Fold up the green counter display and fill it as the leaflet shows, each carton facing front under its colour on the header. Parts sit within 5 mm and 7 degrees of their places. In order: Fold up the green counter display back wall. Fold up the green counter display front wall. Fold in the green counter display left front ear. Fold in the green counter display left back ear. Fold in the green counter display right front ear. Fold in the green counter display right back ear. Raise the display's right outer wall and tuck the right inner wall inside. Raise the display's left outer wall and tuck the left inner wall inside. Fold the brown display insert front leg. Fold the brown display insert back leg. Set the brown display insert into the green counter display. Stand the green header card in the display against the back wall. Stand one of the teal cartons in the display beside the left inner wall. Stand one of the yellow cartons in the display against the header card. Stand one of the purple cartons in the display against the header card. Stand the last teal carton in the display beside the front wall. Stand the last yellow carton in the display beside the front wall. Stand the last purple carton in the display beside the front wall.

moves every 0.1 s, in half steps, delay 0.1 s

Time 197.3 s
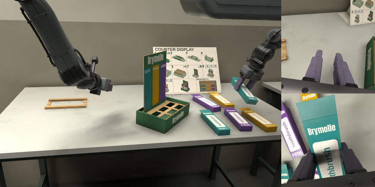C521 R626596528473592530595521521051e702489480 L460588494521551584596505473026e423486410

R410456464530486520500 L427510534470484518500
R408456465530486520500 L429508534472484518500
R407458465530486522500 L440504528475486514500
R406458463530486522500 L454504519480490511500
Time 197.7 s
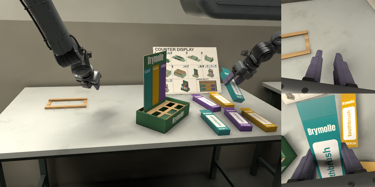C521 R606587520457578545589528537051e702492477 L445590501504569573598513483026e422480411

R405460462530486520500e478552509 L476502510489494506500
R403464462532486519500 L492500502
R403466462532486519500
R405470460532488519500
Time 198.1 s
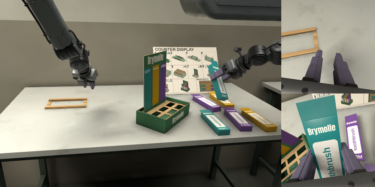C521 R585579511441559555580530553051e696506478 L442590502500572569598514485026e422480411

R405474462532488519500
R405476460532488519500
R404480458532488519500e428584492
R403484454532490519500e423580489
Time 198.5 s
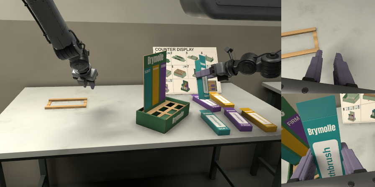C521 R564574502429536560570527566051e682526477 L442590502500572569598514485026e422480412

R403490454532490519500e419576482
R404496451530490520500e417570477
R406500451530492522500e412564474
R408504450530494522500
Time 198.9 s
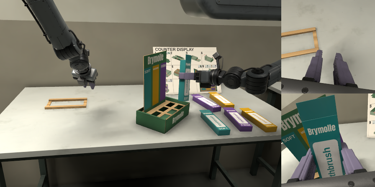C521 R543573492421510561561519577051e663541472 L442590502500572569598514485026e422480412

R410512450530494522500
R416518450528494520500
R434516459522496516500
R455514471514498512500
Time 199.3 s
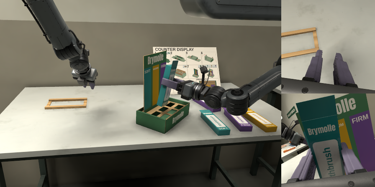C521 R524575481419485557556512582051e643551463 L442590502500572569598514485026e422480412

R479510486506500506500
R494504496503500501500
hold
hold
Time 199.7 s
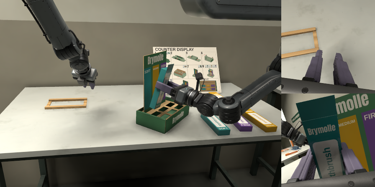C521 R522577479420481556556510583051e638552460 L442590502500572569598514485026e422480412

R503520501
R506538500
R504536499
R502524499
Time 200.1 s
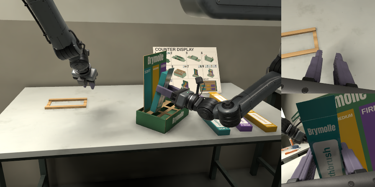C521 R522582479420481556555510583051e637553457 L442590502500572569598514485026e422480412

R507514502
R509506503499500498500
R501508504498500492500
R488514502498500486500
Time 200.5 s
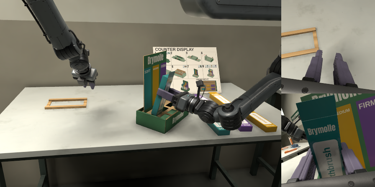C521 R523585480419483556556510583051e637553457 L442590502500572569598514485026e422480412

R477520501497500478500
R475522502498500475500e491498518
R484514501499500484500e492500513
hold
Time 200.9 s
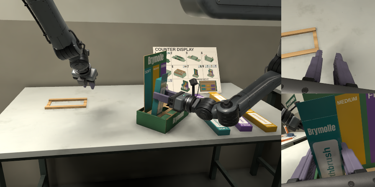C521 R519589480418496557557502582051e636553460 L442590502500572569598514485026e422480412

hold
hold
R496516499499500496500
R492534501499500492500
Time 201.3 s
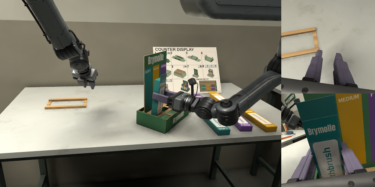C521 R519590480418498557557502582051e635553460 L442590502500572569598514485026e422480412

R492534501500500494500
R496524501
R500514500
R501508497500500500510
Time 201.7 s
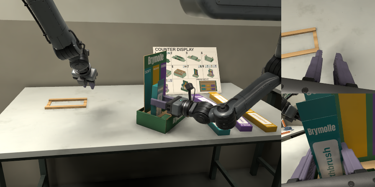C521 R518596480418500557557500582051e633554458 L442590502500572569598514485026e422480412

hold
R500502500
hold
hold
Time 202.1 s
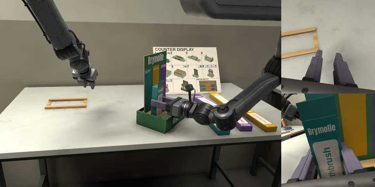C521 R518597480418500557557500582061e633554458 L442590502500572569598514485026e422480412

hold
hold
R510498492
R522498484
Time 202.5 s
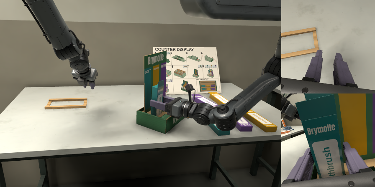C521 R518596479418500557557500582061e633554457 L442590502500572569598514485026e422480412

R541500472
R553502464
R553500464
R544498469
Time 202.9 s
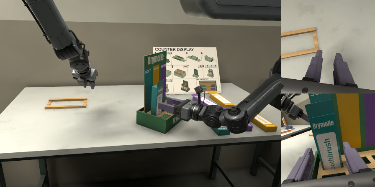C521 R529597472418500557557500582061e641553455 L442590502500572569598514485026e422480412

R526500483
hold
hold
hold
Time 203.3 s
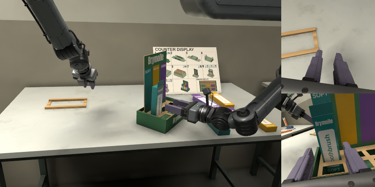C521 R532597470418500557557500582061e644552454 L442590502500572569598514485026e422480412

hold
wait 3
R517502513491504492513
R535504531485506486500
R554506550479508482500e557478540
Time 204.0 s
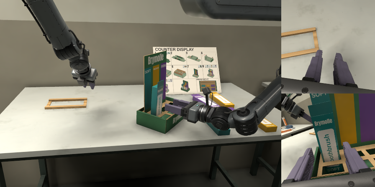C521 R534597472419506558558502581061e648551456 L442590502500572569598514485026e422480412

R562506562475510481500e564470547
R564508567470512480500
R565510571470512480500
R567510575471512482500
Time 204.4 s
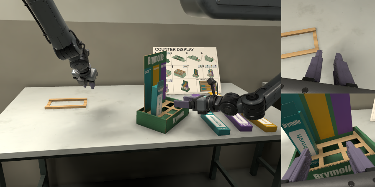C521 R548599485426529561565508575074e663544466 L442590502500572569598514485026e422480412

R569510576471514482500
R567510577471514482500
R567510577471514482500
R567510577469514483500
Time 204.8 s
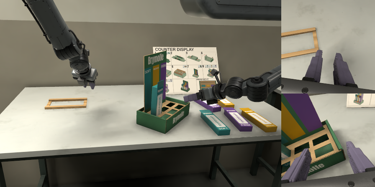C521 R563601502438552559574515565074e675533475 L442590502500572569598514485026e422480412

R565512576470514485500e543438547
R564512574470512485500
R563512572469514483500
R565512569469514483500
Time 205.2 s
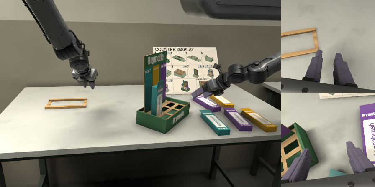C521 R577603519451571551583519553074e683520484 L442590502500572569598514485026e422480412

R564512566469514483500
R563512564468514481500
R562512560470512480500
R560512554470512480500
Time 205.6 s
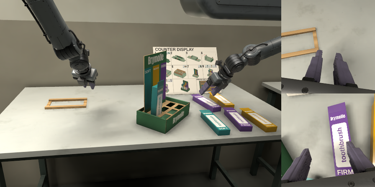C521 R591605534467586538590518539074e683513491 L442590502500572569598514485026e422480412

R559510550468514481500
R555510547468512479500
R552510544470512478500
R550510538472512478500
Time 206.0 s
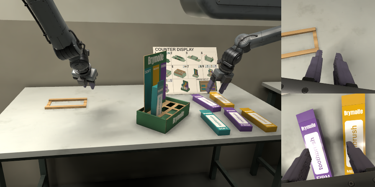C521 R605607546483597520596511527074e676511500 L442590502500572569598514485026e422480412

R548508531472510478500
R537506522477506482500
R523504513485504486500
R512504504491502492500
